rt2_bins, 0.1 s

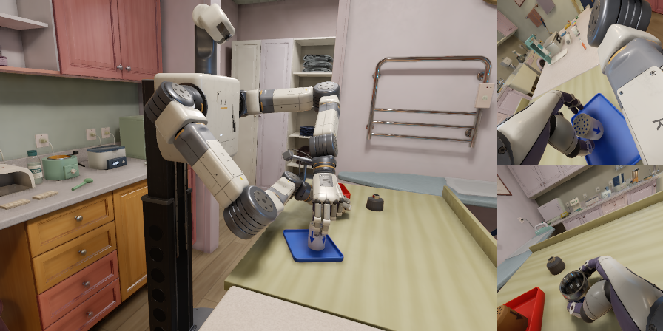R 491 176 914, 30 81 -50, 94 -34 0, 48, tips 15 15 124, 24 78 125, 7 78 125, -10 42 56, -22 42 51. L 456 -122 951, 0 1 -100, -28 96 0, 62, tips 16 -9 124, 23 -85 126, 6 -85 125, -10 -40 66, -21 -39 59. Base. Camera 526 -860 1281, -34 91 -23, 93 35 3

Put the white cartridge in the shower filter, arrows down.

0 128 128 128 128 128 128 166 128 128 128 128 128 128 128 128 128 128 128 128 128 128 128 128 128 128 128 128 128 97 128 126 128 128 130 128 128 130 128 128 128 128 128 128 128 128 128 128
